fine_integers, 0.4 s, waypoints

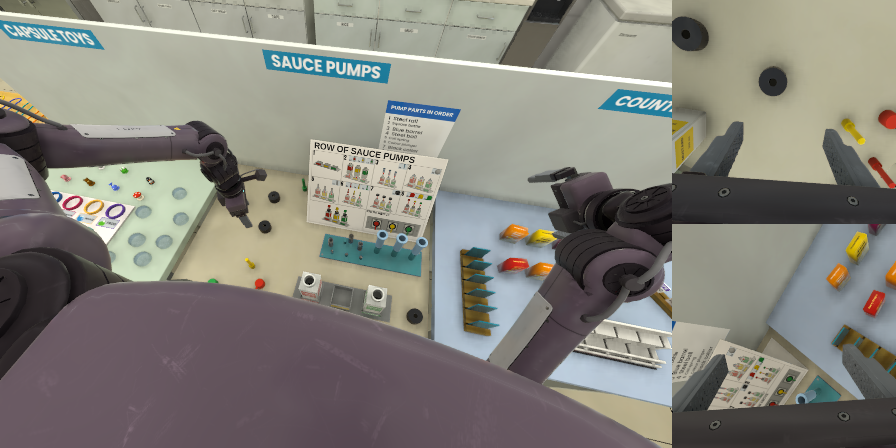R 497 -287 1191, 64 0 -77, -58 -65 -49, 110. L 425 421 929, 0 0 -100, -82 -58 0, 76. Base. Camera 119 24 1580, 47 15 -87, 31 -95 0
49693,-28728,119075,-24672,11280,-8955,11000,42518,42127,92854,27872,-14460,-8,7605,0,0,0

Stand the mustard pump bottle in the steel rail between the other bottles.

49518,-28768,119146,-24662,11288,-8961,11000,42415,42094,92936,27877,-14465,-9,7605,4193,4436,-682
